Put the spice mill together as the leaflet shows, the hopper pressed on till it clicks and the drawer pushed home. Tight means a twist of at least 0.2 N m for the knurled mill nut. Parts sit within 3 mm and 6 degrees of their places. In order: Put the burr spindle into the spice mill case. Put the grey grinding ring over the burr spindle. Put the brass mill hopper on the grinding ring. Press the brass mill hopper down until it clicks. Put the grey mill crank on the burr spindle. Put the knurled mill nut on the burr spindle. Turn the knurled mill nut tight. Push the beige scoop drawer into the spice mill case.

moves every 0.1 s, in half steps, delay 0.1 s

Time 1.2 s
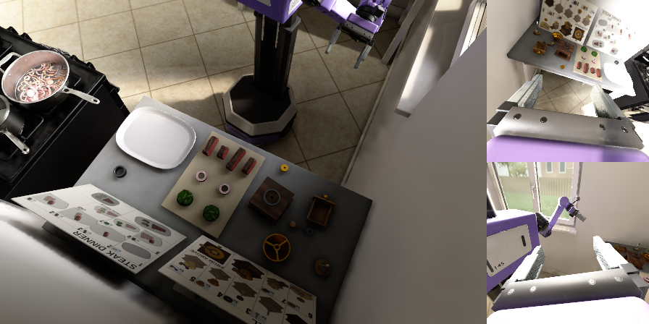C567 R457673483598507480483475405094e402656577 L577694424454550427412482543094e621738505

hold
L498500501
L493496498500502500500
L484490495500506500500
L470482491500510500500
L454476487500514500500
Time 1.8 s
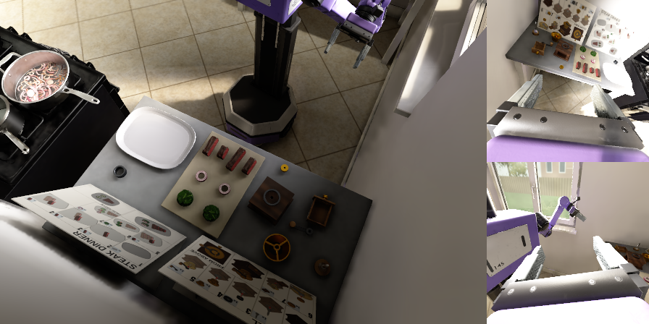C567 R457673483598507480483475405094e402656577 L575693424452550427413482545094e622737504

L439468486499518498500e521458447
L424464486501522497500e522446436
L410460487503526497500e521434426
L396458491505528494500e515424415
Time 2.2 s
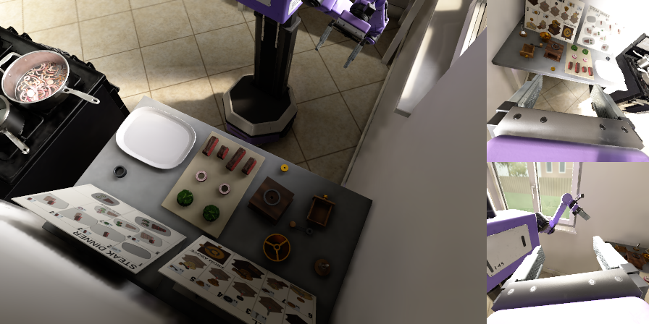C567 R457673483598507480483475405094e402656577 L565688422446551433417482554094e625731496

L385460495506530494500e509414409
L374462500508530491500
L366468509511530488500
L361474517512530486500
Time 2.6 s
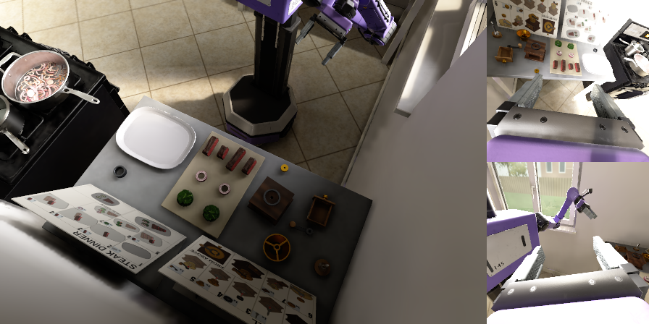C567 R457673483598507480483475405094e402656577 L546682421438556445427483566094e627717481

L357484525513528481500
L357492533514526479500
L359502539514522477500
L365512543515518474500
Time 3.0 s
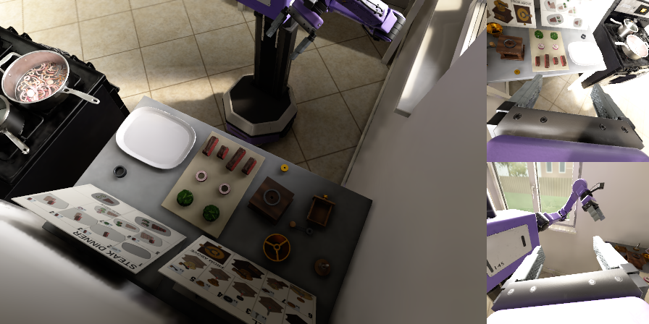C567 R457673483598507480483475405094e402656577 L523679425437567460436485576094e622697465

L374522545513514475500e424376447
L382530546512510473500e417380457
L395536546510506474500e415388470
L407540544509504474500e414398479
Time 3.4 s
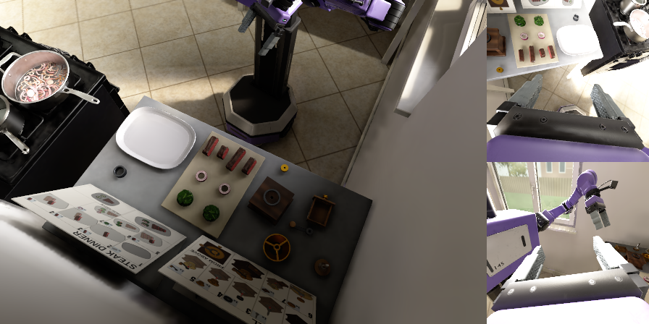C567 R457673483598507480483475405094e402656577 L502683432446579470440489579094e610676455

L420542540507500475500e414410488
L431540535505500477500e418420495
L443540531504498480500e425432501
L454534525503498482500e434446504
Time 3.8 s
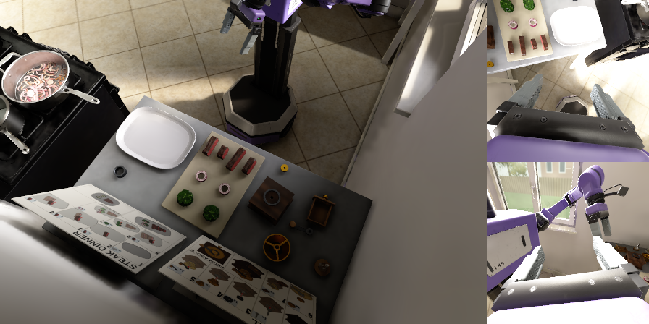C567 R457673483598507480483475405094e402656577 L489689439458587474439495579094e596660453

L465530522500498487500e445458505
L473522515501498489500e458470505
L482516510500498494500e472478505
hold
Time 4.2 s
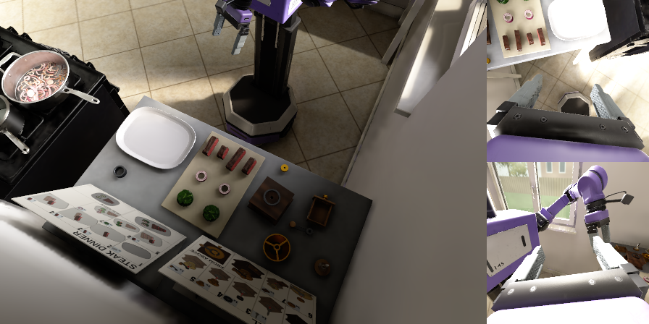C567 R457673483598507480483475405094e402656577 L483694442466590474438499578094e586651454

hold
hold
hold
B503500502
B511500508
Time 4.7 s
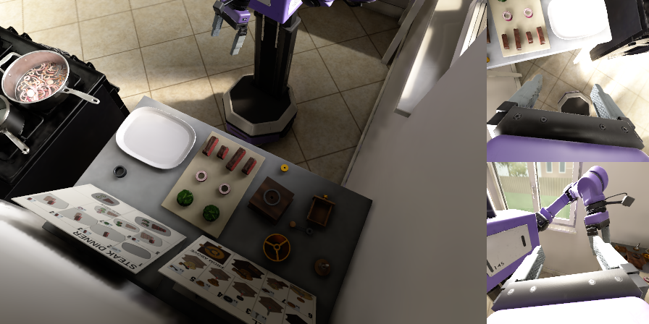C567 R457673483598507480483475405094e402656577 L482695443467591474437500578094e584650454

B522500517
B534501526
L497506490 B544501534
B553502540
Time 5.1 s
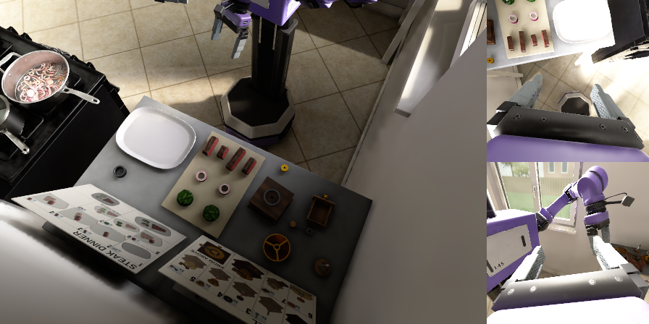C567 R456673475598507484487475404094e397656565 L483694436468590472434500575094e584650450

R501502494 B560502545
L502500498 B565503550
B568503552
B570504554
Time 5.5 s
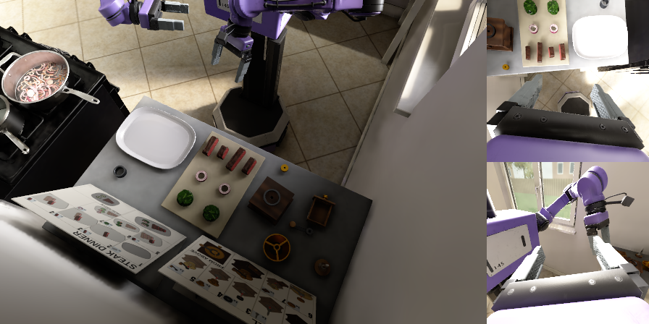C567 R454673446600507497499475403094e384656529 L485695410472591468425500566094e584650438

B570504552
B567503550
B562503545
B556502542
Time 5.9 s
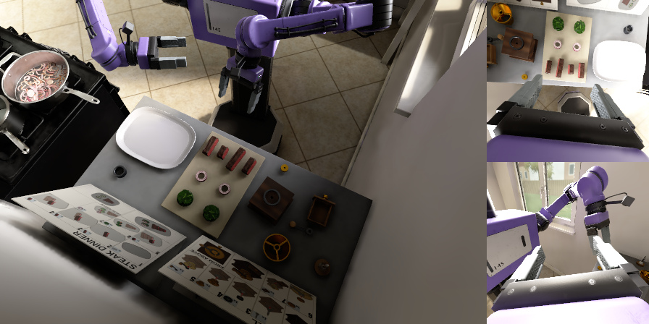C567 R457674412599507512514476404094e375656484 L493695381477591465416500554094e587650425

B548502536
B538501528
B527501521
B516501511
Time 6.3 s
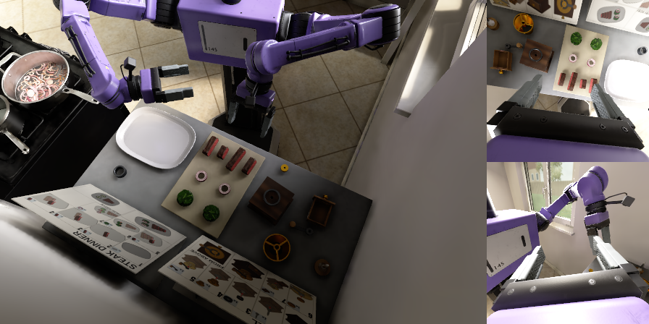C567 R461674390597507522523476406094e373656451 L501695363480591463411500546094e590650415

R499496510 L497496508 B508501507
B511501515
L499498506 B523501534
R503502492 B535502550
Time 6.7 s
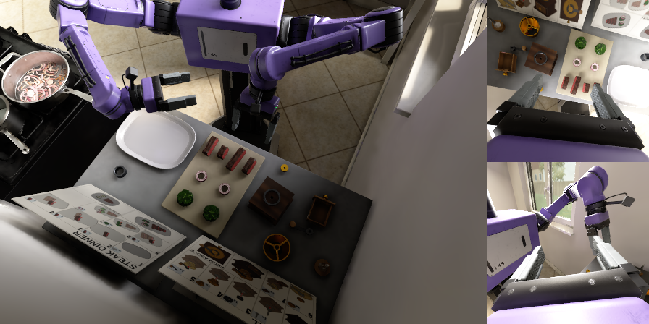C567 R464673383596507526527475407094e373656441 L504695358482591461409500542094e591650413

B540502555
B538502552
B530502541
B517501524
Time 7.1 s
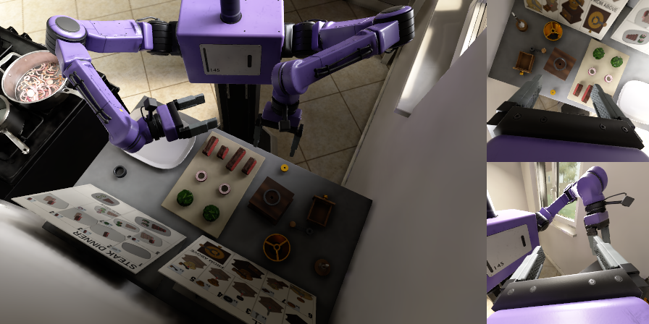C567 R478674362591507541541476412094e379656409 L522696344488591460404500527094e598650414

hold
R491496514 L493492512
hold
hold
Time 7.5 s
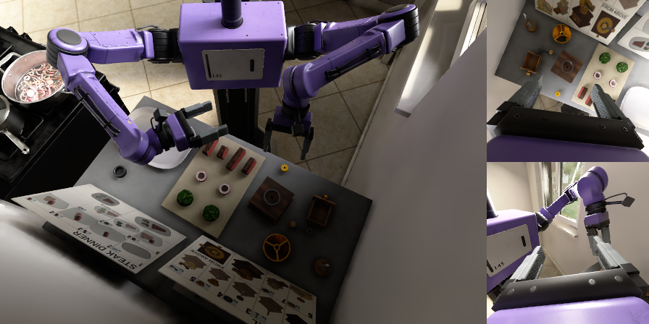C567 R482673360589507544544475414094e381656400 L526695343490591459403500524094e600650414

R505502493
L503502497
hold
hold
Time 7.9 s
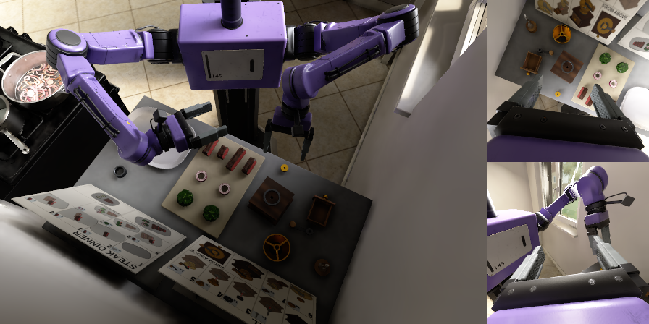C567 R482674359589507544545476414094e381656400 L527695342490591459403500523094e600650414

hold
hold
hold
hold
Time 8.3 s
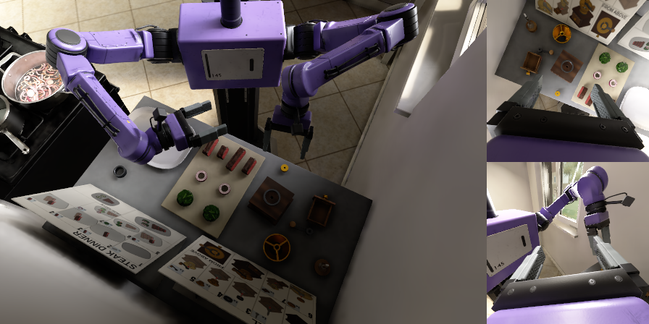C567 R482673360589507544545475414094e381656400 L526695343490591459403500523094e600650414

L501500498500500500460
L509508486500500500460
L519520466500498500460
L535536440500498500475
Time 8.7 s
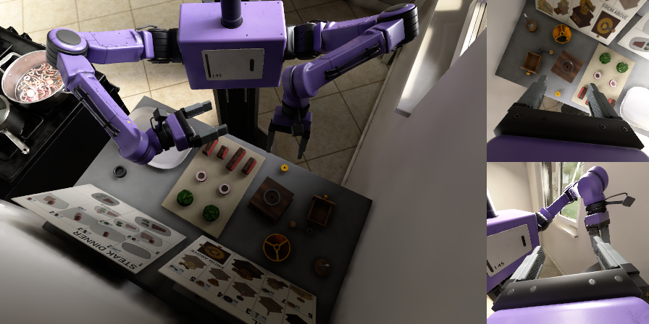C567 R482673360589507544545475414094e381656400 L527695342490591459403500523061e600650414

L546548421498496499500
L555558409
L557560402498496499500
L558562400497496501500
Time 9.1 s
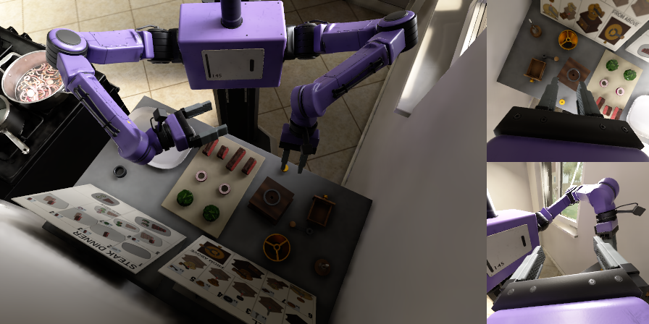C567 R482673360589507544545475414094e381656400 L533702331491591459402500522036e601653410

L561562399497496501500
L561562399497496501500
L561564397498496499500
L561564397496496499500
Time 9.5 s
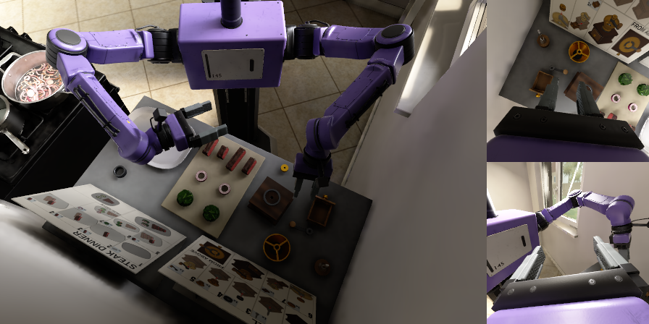C567 R482673360589507544545475414094e381656400 L543712314491590458402499520036e600659403

L561562397496496499500
L561562399496496501500
L559560398497496501500
L557560402497496501500
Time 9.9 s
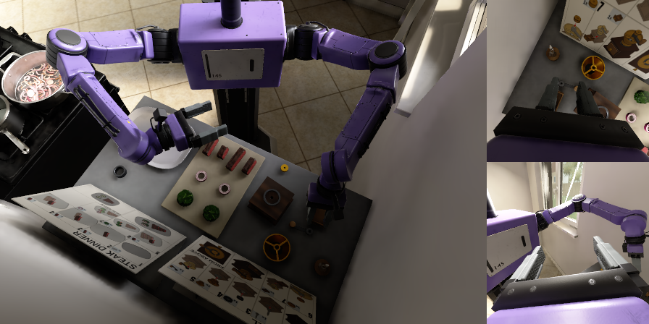C567 R482673360589507544545475414094e381656400 L553723297492590457402500518036e596665395

L553556407498496499500
L541554423496496499500
L525546443
L512532466
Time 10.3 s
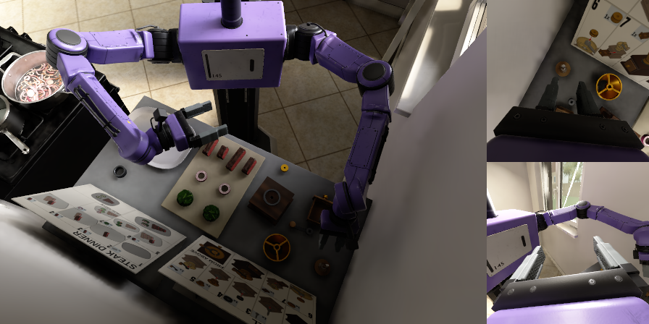C567 R482673360589507544545475414094e381656400 L561733282493590457401500516036e589674386

hold
hold
hold
hold
